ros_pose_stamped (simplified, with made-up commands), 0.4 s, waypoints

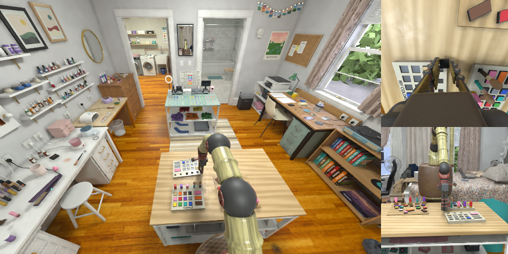R 690 -98 67, -1 0 -100, -100 7 1, 27. Base. Camera 66 168 1092, 76 -20 -62, -25 -97 0
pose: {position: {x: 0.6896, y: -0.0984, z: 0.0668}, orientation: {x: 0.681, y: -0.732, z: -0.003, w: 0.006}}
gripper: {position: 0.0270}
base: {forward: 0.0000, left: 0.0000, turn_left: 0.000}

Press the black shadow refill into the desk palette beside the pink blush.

pose: {position: {x: 0.7406, y: -0.0040, z: 0.0659}, orientation: {x: 0.690, y: -0.724, z: -0.003, w: 0.004}}
gripper: {position: 0.0182}
base: {forward: 0.0006, left: -0.0002, turn_left: 0.000}
